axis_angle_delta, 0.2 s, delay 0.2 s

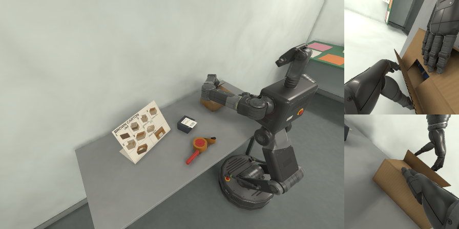R 469 -21 853, 35 17 -92, 87 32 39, 29, tips 55 104 74, 27 143 97, 4 154 102, -18 145 97, -39 123 85. L 628 -6 967, 51 2 -86, -5 100 0, 96, tips 15 13 123, 20 -97 126, 4 -107 125, -13 -106 121, -29 -105 102. Base. Camera -394 950 1876, 67 -32 -67, -50 -86 -8

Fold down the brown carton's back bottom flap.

right position: -0.1 0.0 -0.5; rotation: -0.22 0.98 -0.02 1.5; gripper: 2.7; thumb: 0.0 0.0 0.0; index: 0.0 -0.1 0.0; middle: 0.0 -0.4 0.4; ring: -0.1 -0.5 0.5; little: 0.0 0.0 0.0
left position: -1.2 0.0 -1.4; rotation: 0.01 1.00 -0.07 6.7; thumb: 0.0 -0.1 0.1; index: 0.2 0.5 0.1; middle: 0.1 0.0 0.0; ring: 0.0 0.0 0.0; little: 0.0 0.1 0.1
base: 0.0 0.0 0.0
